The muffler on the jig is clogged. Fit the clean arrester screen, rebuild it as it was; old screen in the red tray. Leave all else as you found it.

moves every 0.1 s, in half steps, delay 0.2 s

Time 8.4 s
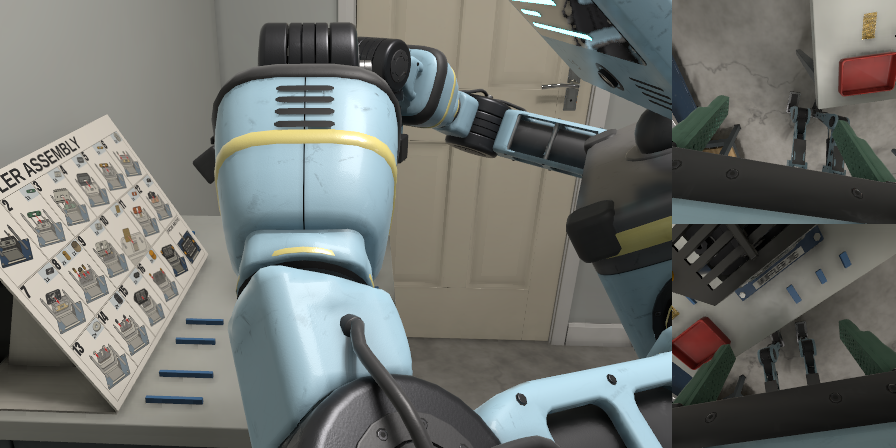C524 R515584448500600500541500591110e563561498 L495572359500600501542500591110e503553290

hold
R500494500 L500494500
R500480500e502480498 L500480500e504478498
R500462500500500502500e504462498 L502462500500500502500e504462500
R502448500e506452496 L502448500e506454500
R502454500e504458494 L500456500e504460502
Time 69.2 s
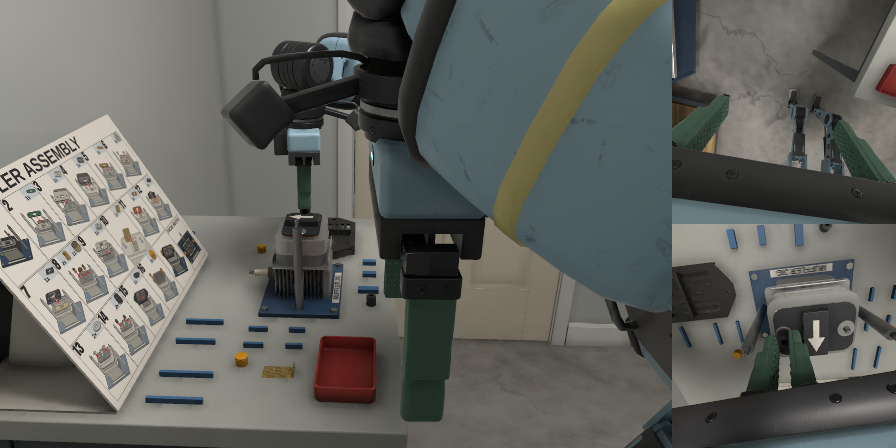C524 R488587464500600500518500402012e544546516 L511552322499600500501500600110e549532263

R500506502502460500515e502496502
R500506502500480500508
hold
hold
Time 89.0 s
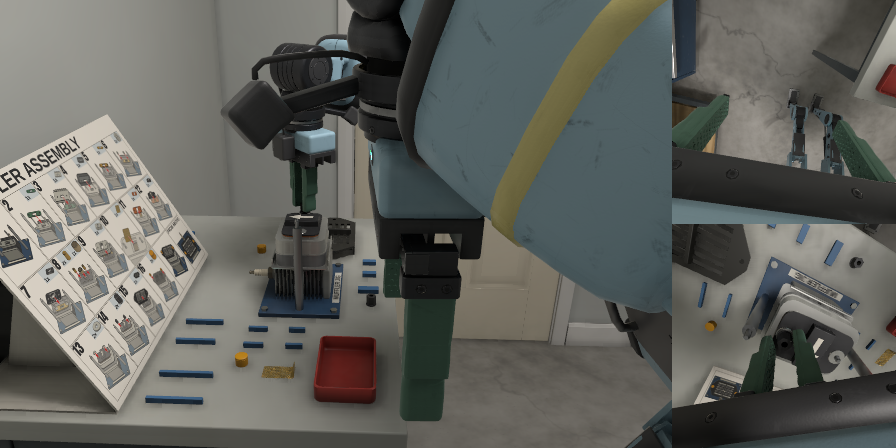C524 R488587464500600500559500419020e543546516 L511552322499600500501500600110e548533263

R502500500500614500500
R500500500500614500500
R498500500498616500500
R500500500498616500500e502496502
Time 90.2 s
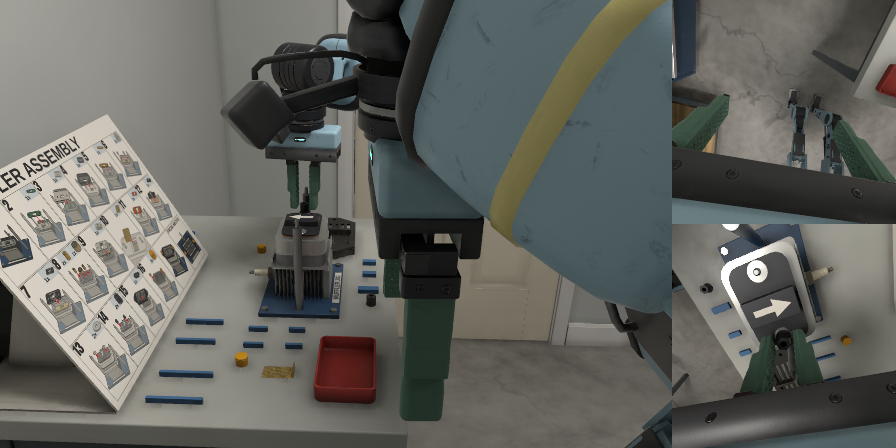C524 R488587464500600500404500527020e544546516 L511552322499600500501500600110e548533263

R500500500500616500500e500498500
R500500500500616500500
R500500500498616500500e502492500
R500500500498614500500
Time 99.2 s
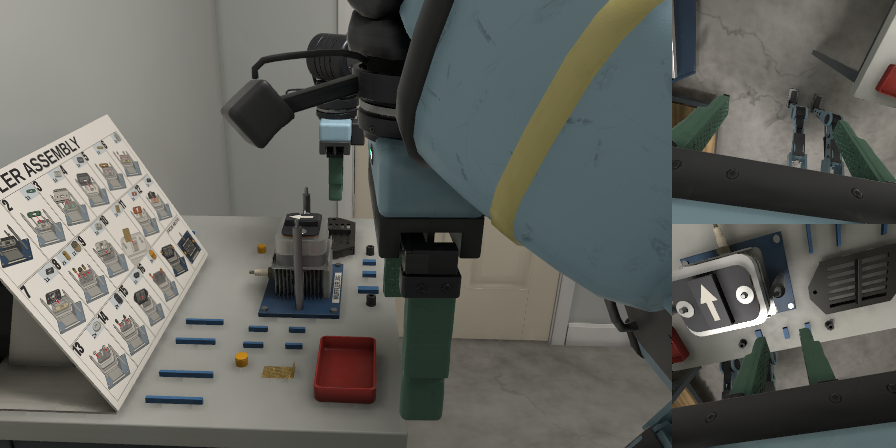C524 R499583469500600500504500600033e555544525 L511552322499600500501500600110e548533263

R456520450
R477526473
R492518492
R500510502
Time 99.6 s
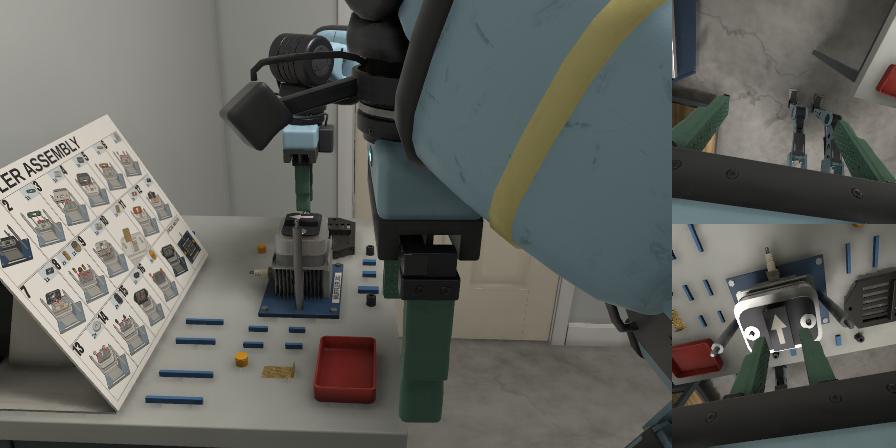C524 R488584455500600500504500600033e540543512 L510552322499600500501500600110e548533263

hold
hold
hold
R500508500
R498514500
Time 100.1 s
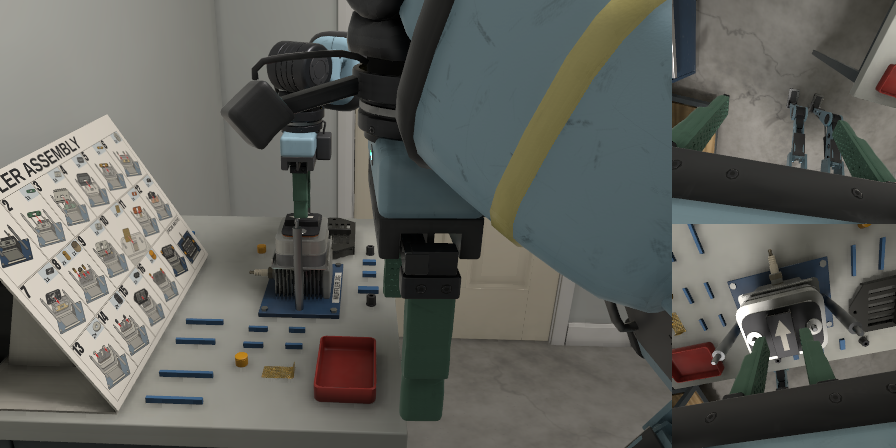C524 R488586455500600500504500600033e539544512 L511552322499600500501500600110e548533263

R498518500
R500514500
R500508500
R500502500
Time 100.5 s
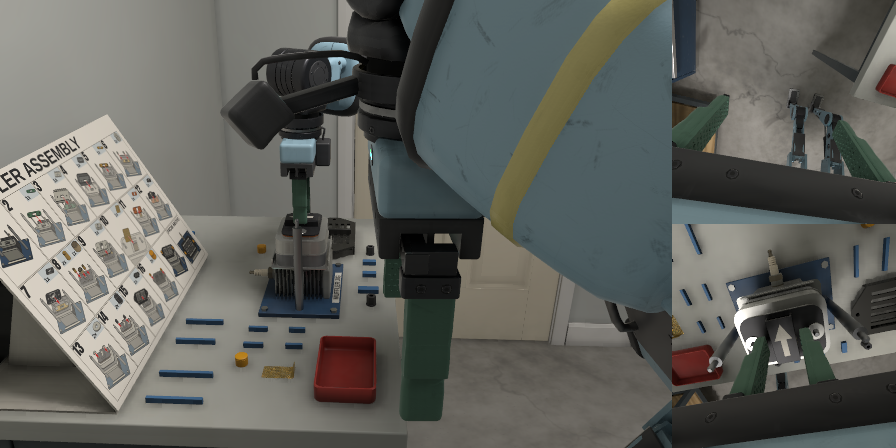C524 R488589455500600500504500600033e539545512 L510552322499600500501500600110e548533263

hold
R500500500500500500467
hold
hold
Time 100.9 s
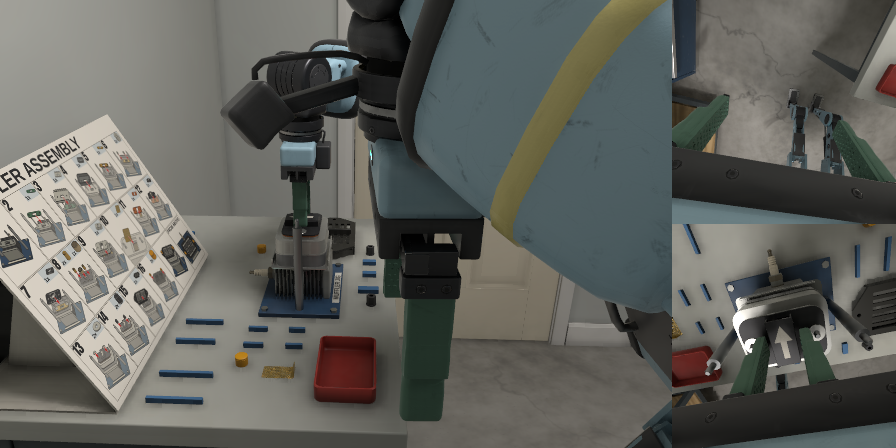C524 R488589455500600500504500600030e539546512 L511552322499600500501500600110e548533263

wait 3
R500492500
R500484500
R500480500
R500480500e500484498
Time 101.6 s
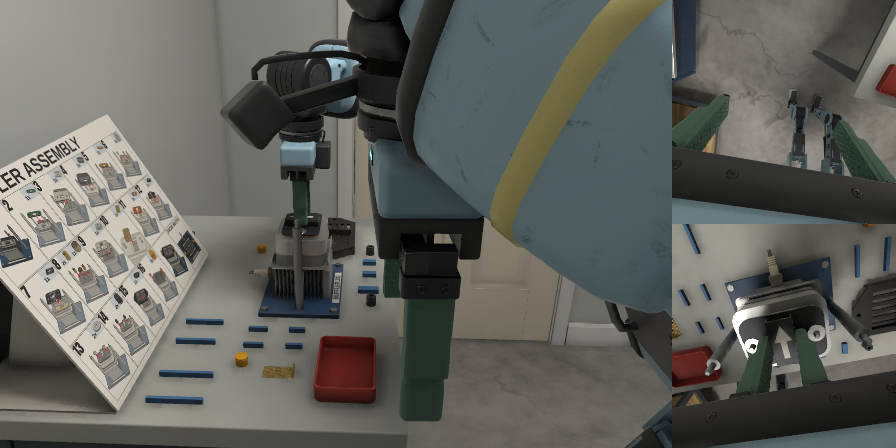C524 R488589455500600500504500600025e539545512 L510552322499600500501500600110e548533263

R500474502
R500466504
R499460516
R497454530
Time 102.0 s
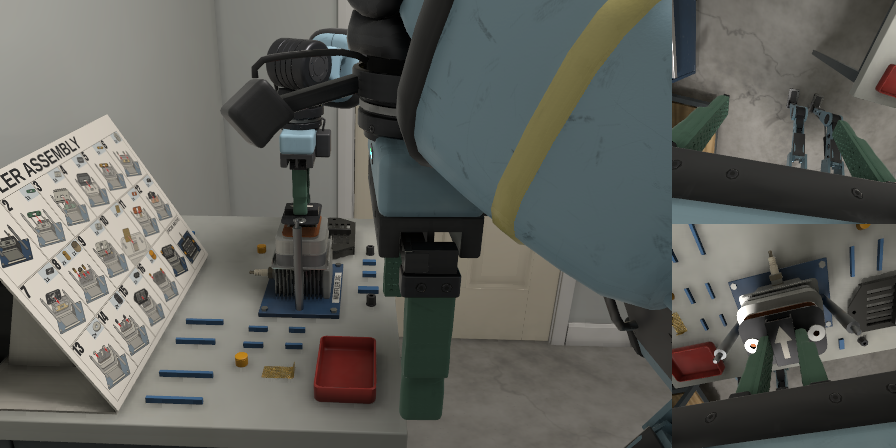C524 R488584456500600500504500600025e539542512 L510552322499600500501500600110e549532263

R496460546
R495472556
R493486564
R493498566
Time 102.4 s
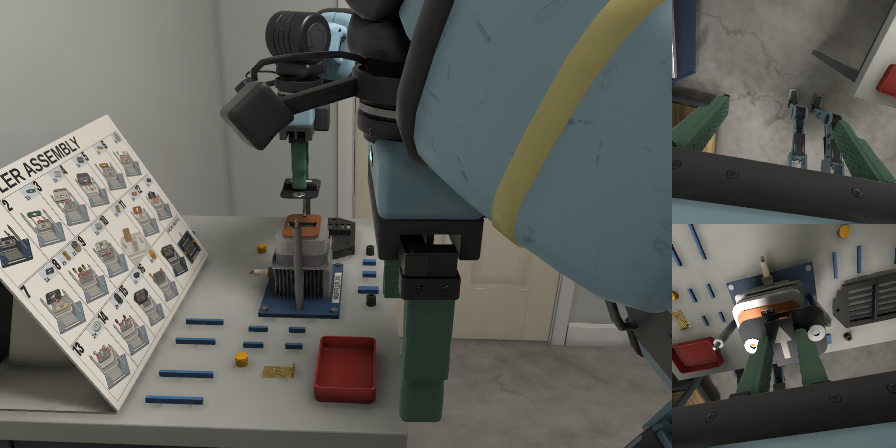C524 R487575461500600500504500600025e541540513 L511552322499600500501500600110e549532263

R493506568
R493510566500500500500
R493516564e523502519
R493520564
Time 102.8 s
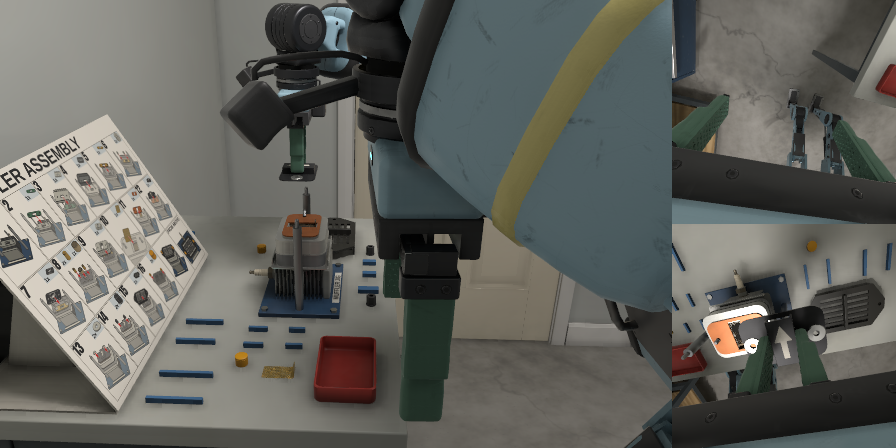C524 R485574476500600500504500600025e546540518 L510552322499600500501500600110e549532263

R493522564
R493524562
R493528560
R495530560
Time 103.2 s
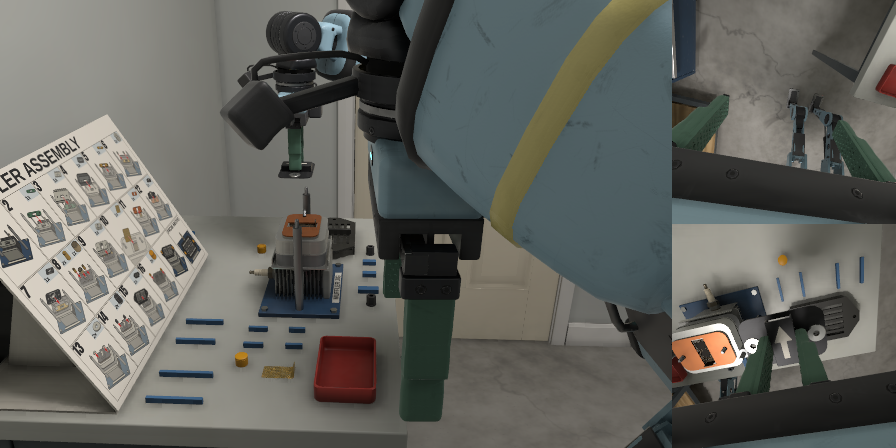C524 R483578489500600500504500600025e551542522 L510552322499600500501500600110e548533263

R495532558
R495536558
R492538554
R494540552
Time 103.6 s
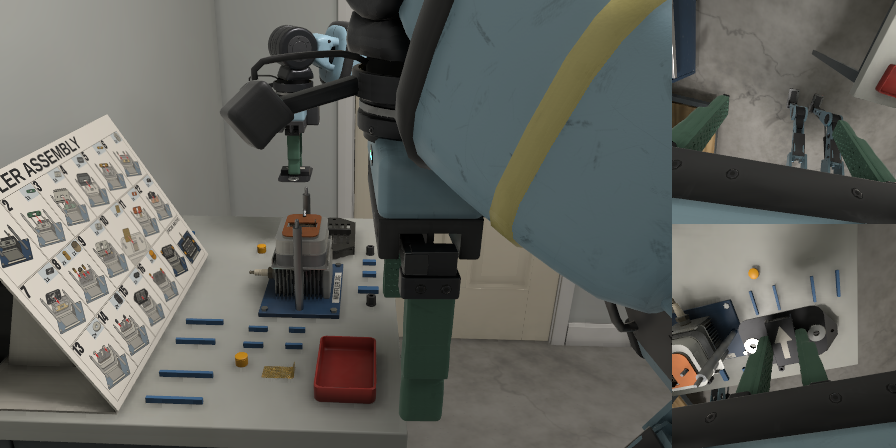C524 R482584501500600500504500600025e555544525 L510552322499600500501500600110e548533263

R494544550e510506506
R496548546
R496552538
R495558532
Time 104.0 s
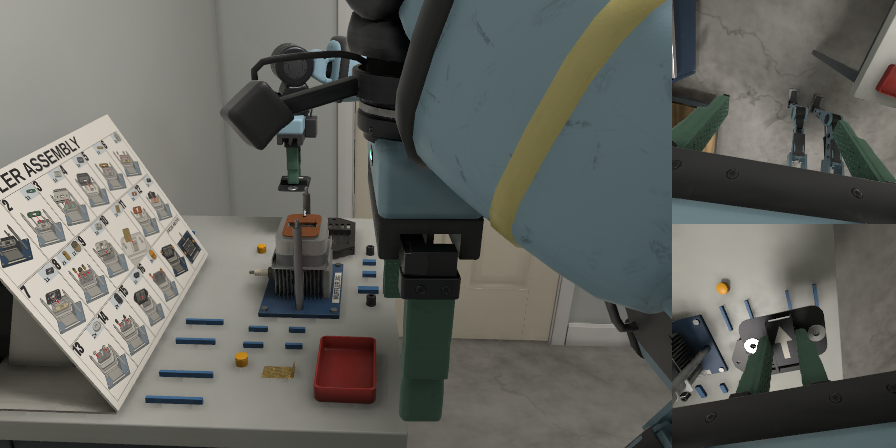C524 R480594514500600500504500600025e556547526 L510552322499600500501500600110e548533263

R497562518
R498562506
R500556502
R500544500
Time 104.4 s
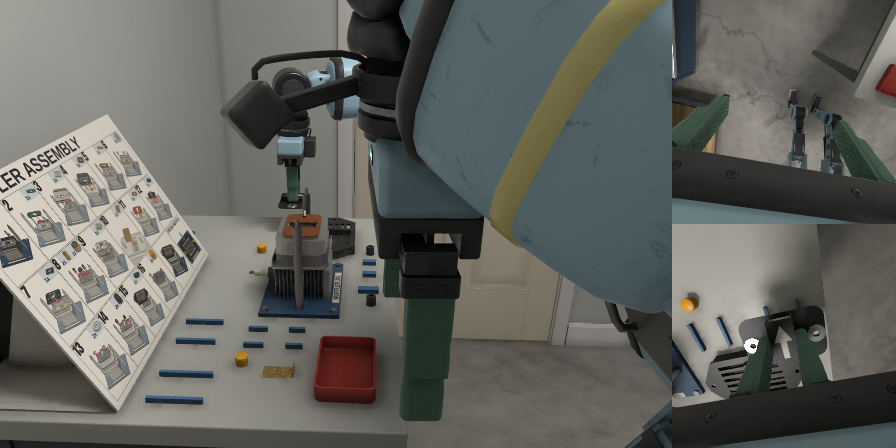C524 R479606520500600500504500600025e557551526 L510552322499600500501500600110e548533263

R500530500
R500518500
R500508500
hold
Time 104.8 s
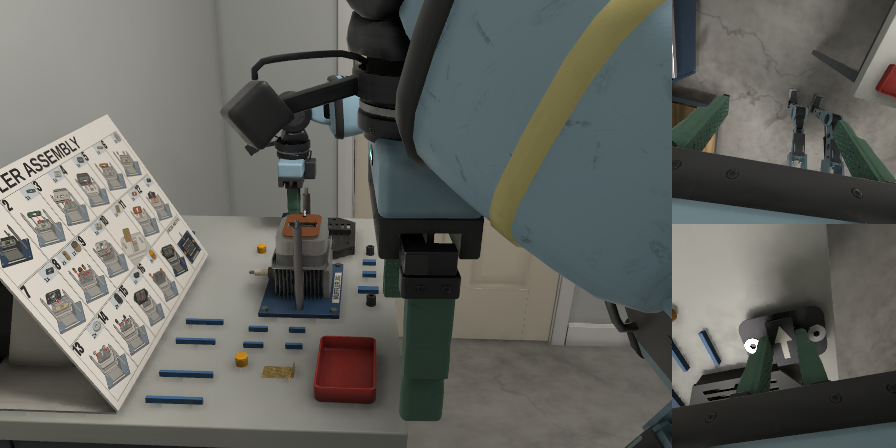C524 R479616521500600500504500600025e556554526 L510552322499600500501500600110e548533263

hold
R500500500500498500514
R500500500500498500508
R500500500500500500500
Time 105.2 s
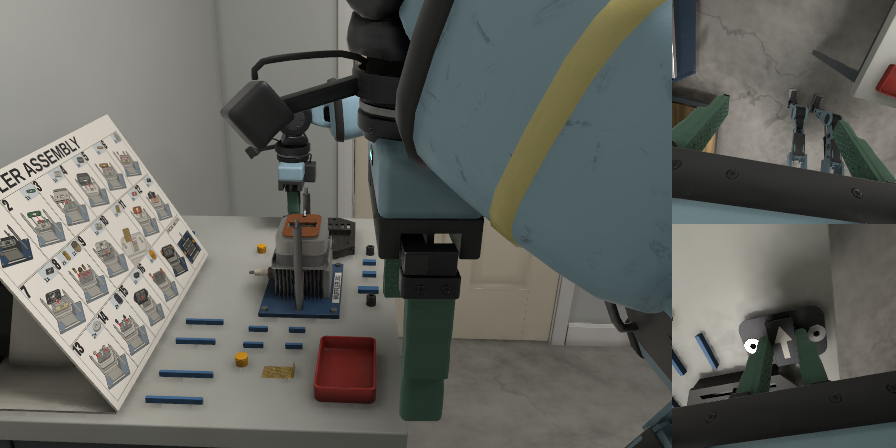C524 R479617521500600500504500600025e556555526 L510552322499600500501500600110e548533263

hold
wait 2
R500492500
R502480496
R503458484
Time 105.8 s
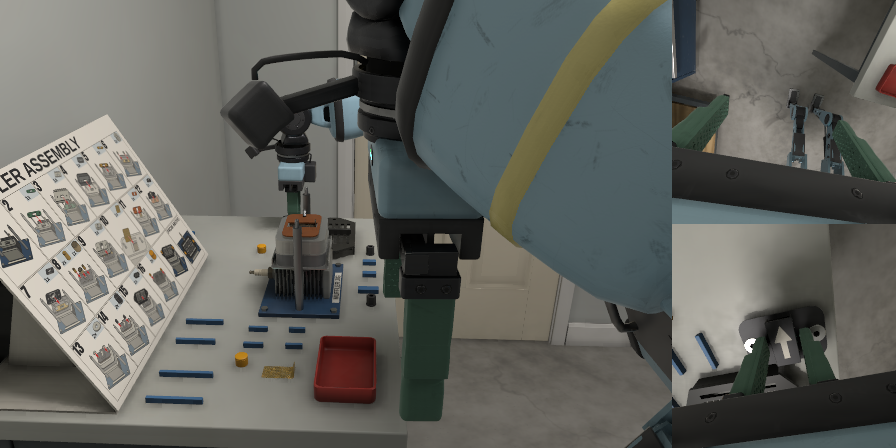C524 R479617521500600500504500600033e556555526 L511552322499600500501500600110e548533263

R505440470500500500508e500476502
R506428452e502470502
R507426438
R509430428
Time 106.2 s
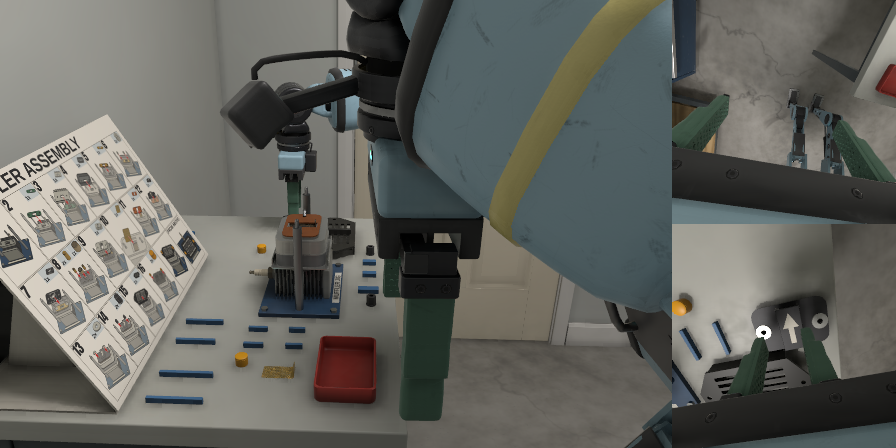C524 R480609517500600500504500600041e557552526 L511552322499600500501500600110e548533263

R509430424
R510434421
R510436419
R510440417
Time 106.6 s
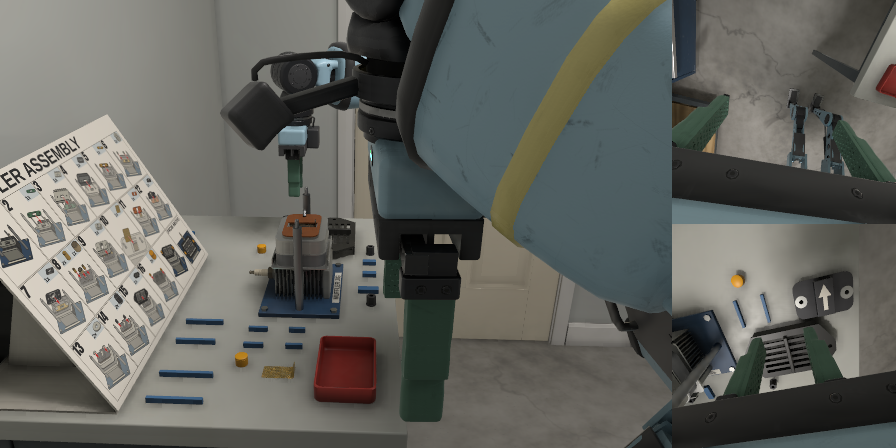C524 R482594503500600500504500600041e556547526 L511552322499600500501500600110e549532263

R510442415e469474477
R510446413e469472475
R512452411e469474473
R512466409
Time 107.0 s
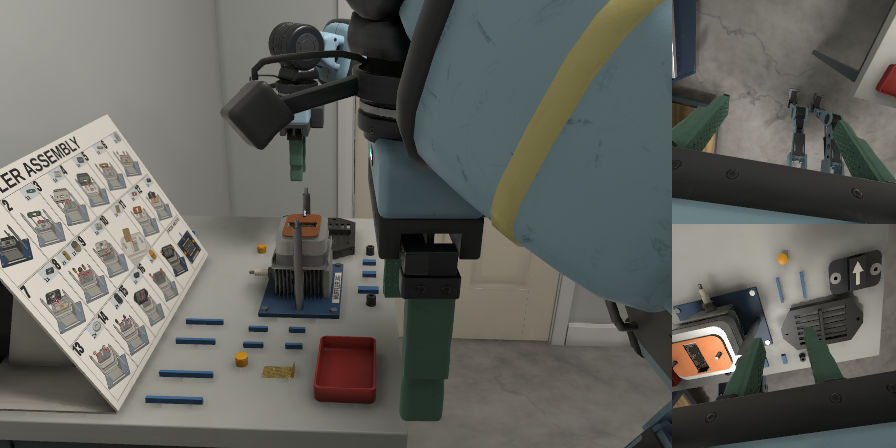C524 R484582488500600500504500600041e551543522 L511552322499600500501500600110e549532263

R510482415
R507518440
R503550468
R501572488
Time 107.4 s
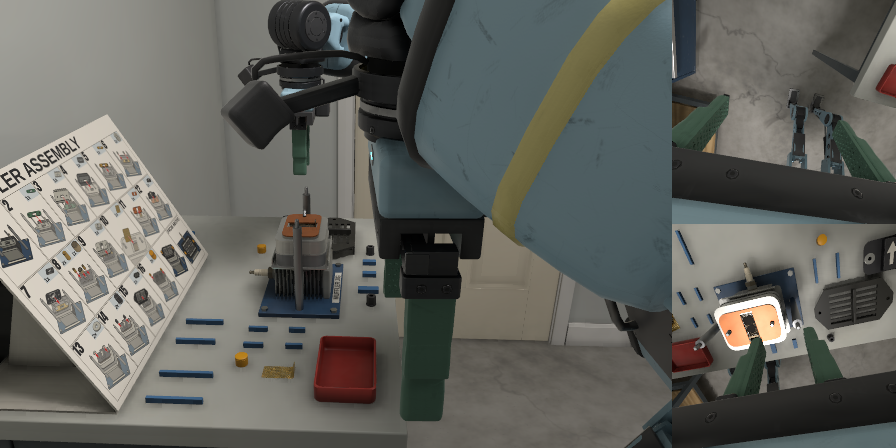C524 R487573467500600500504500600041e544538516 L511552322499600500501500600110e549532263

R500570496
R500550500
R500526500
hold
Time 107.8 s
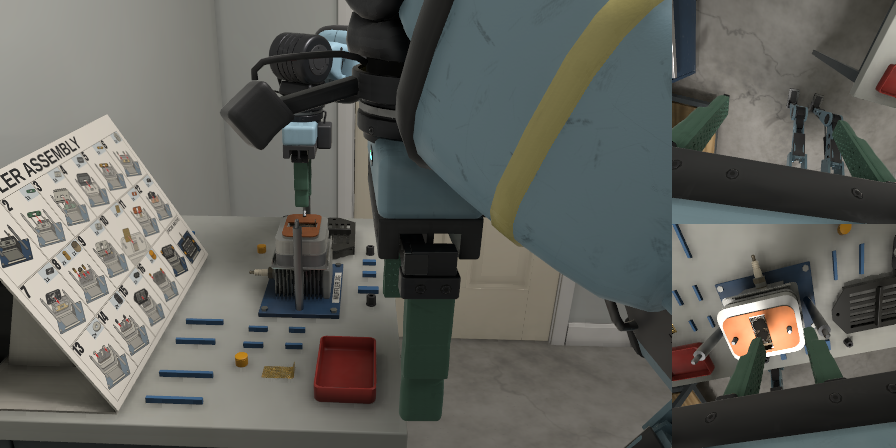C524 R488585462500600500504500600041e542544515 L510552322499600500501500600110e549532263

hold
hold
R500506500500502500500
R500512500
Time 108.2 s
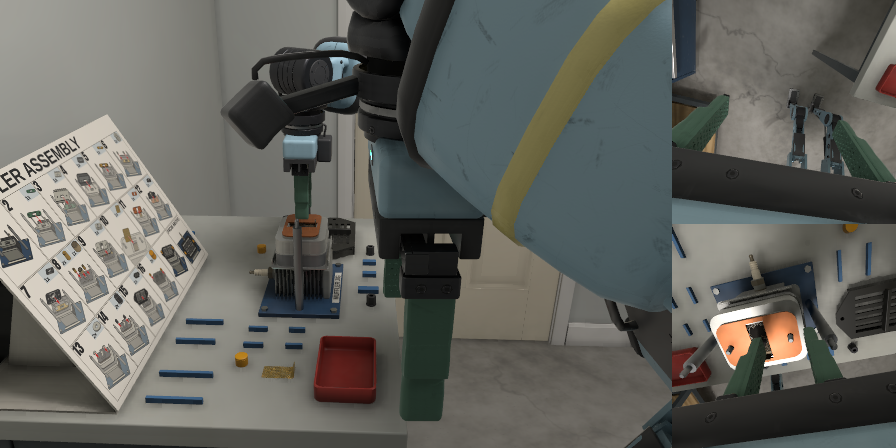C524 R488589462500600500504500600041e543546515 L511552322499600500501500600110e549532263

R500516500
R500514502e502498502
hold
hold
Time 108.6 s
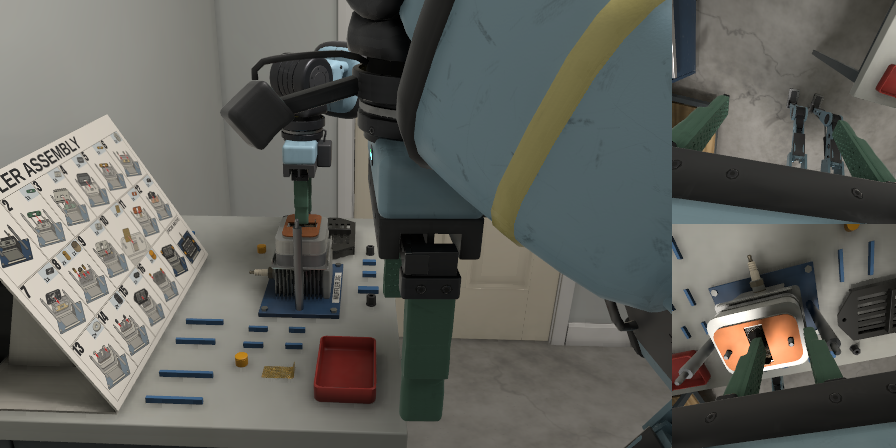C524 R488591462500600500505500600041e543547516 L511552322499600500501500600110e549532263

R500500498
R500500498500500500460
R500500500
hold
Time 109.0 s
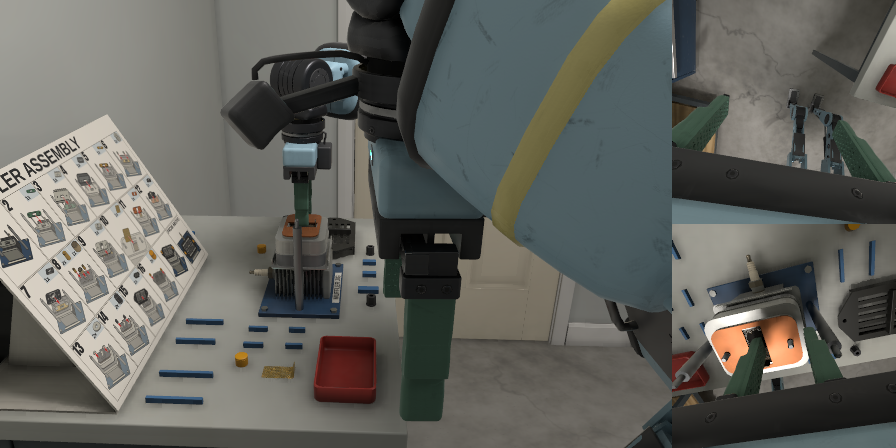C524 R488592462500600500505500600039e543546516 L511552322499600500501500600110e549532263

hold
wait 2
R500482500
R500464498
R496442494
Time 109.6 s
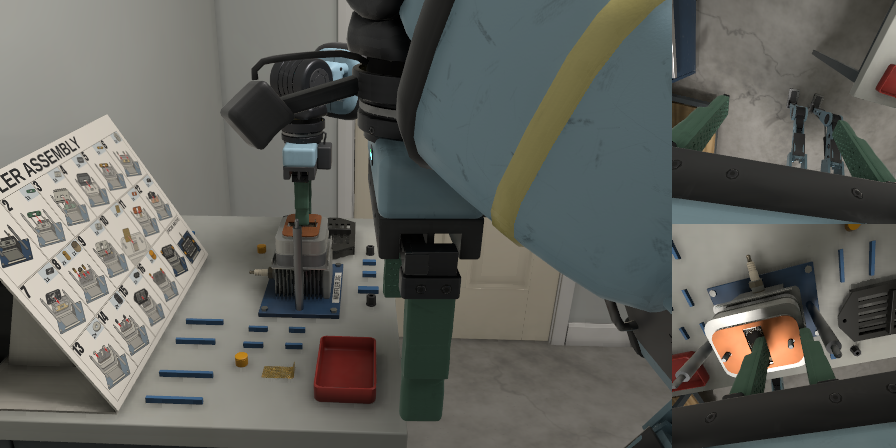C524 R488592462500600500505500600033e543546516 L511552322499600500501500600110e549532263

R487436489
R465452468
R446480446
R433512433
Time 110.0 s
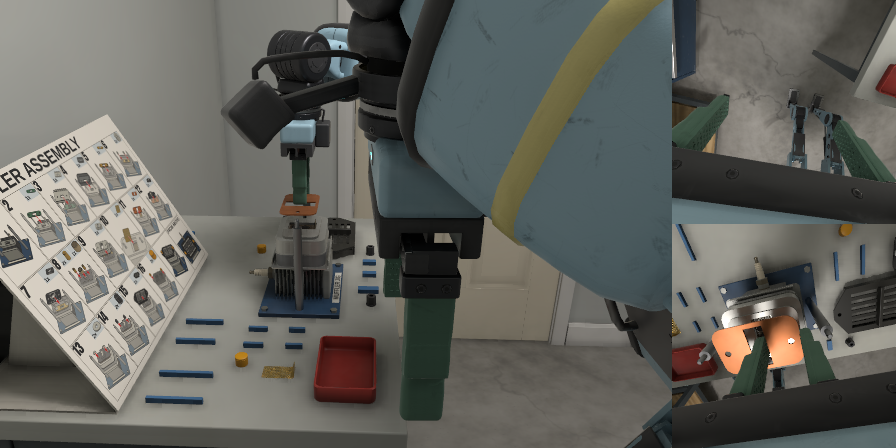C524 R487581461500600500505500600033e541542514 L511552322499600500501500600110e549532263

R429536433e447506428
R433554435e453512428
R437562441
R444574446
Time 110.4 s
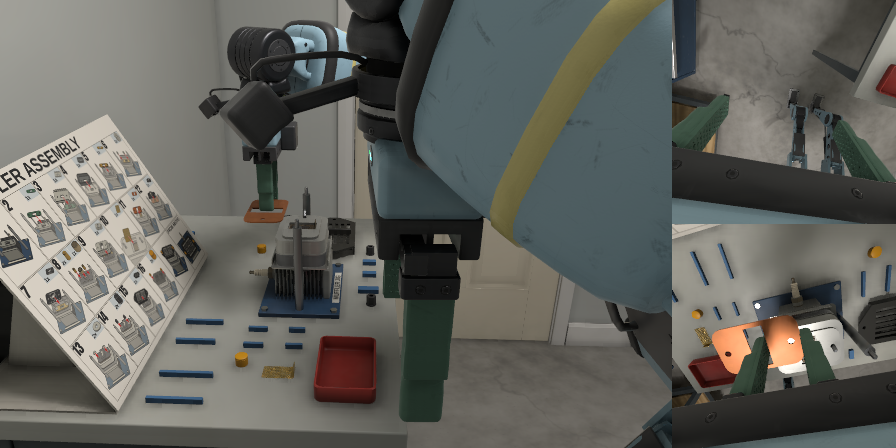C524 R474582448501600500505500600033e530541499 L510552322499600500501500600110e548533263

R448586452
R456590460
R467594467
R477590479
